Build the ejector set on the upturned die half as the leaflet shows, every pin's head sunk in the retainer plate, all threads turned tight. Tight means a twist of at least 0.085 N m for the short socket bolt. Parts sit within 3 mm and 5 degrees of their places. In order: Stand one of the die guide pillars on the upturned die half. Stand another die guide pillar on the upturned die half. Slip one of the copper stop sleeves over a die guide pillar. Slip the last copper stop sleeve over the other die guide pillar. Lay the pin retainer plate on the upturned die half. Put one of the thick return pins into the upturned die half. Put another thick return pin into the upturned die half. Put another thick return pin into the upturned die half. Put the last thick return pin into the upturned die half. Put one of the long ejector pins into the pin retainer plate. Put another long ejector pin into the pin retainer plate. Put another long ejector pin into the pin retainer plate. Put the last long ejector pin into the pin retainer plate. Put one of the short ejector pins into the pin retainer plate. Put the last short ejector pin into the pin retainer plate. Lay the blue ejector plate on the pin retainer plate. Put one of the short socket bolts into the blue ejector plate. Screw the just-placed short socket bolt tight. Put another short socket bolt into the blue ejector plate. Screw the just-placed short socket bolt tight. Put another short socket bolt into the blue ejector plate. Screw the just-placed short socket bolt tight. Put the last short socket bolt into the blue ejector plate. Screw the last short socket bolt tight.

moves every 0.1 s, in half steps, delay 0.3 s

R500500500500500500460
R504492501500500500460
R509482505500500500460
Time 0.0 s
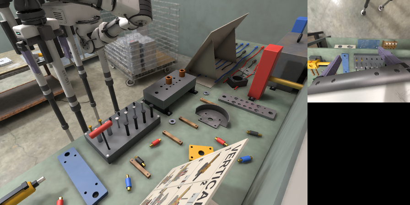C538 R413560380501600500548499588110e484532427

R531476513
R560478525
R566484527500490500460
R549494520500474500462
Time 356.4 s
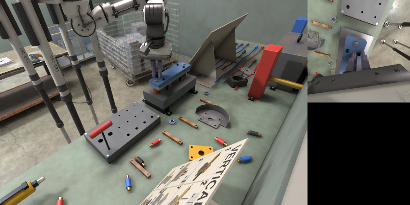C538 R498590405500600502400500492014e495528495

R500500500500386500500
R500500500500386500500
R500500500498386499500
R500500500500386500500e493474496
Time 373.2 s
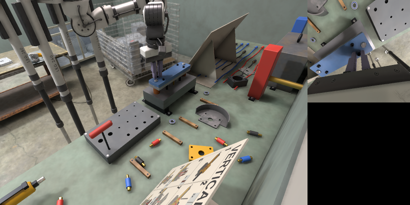C538 R498590405501600501422501437014e496532495

R500500500498384499500e494480500
R500500500500384500500
R500500500500386500500
R500500500500394500500
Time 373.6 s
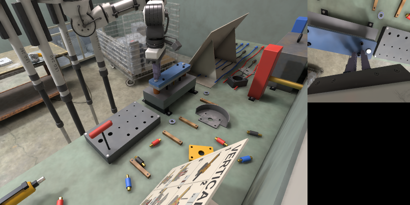C538 R498590405501600501502501400014e495527495

R500500500500430500500
hold
hold
R500500500500500500500
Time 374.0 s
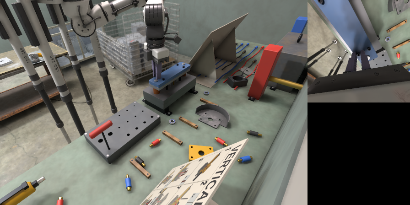C538 R498590405500600501558501419014e494522494

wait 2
R500500500500510500486
R500500500500526500500
R500500500500560500500e506522502
R500500500500592500500
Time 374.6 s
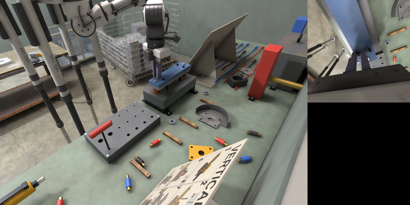C538 R498590405500600501557501418014e494522494

R500500500500610500500
R500500500500614500500
R500500500500614500500
R500500500502614501500
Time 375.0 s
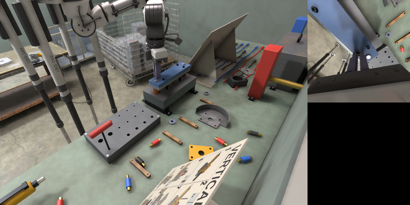C538 R498590405501600501515501401008e495527495

R500498500502614501500
R500498500500616500500
R500498500500616500500
R502498501500610500500
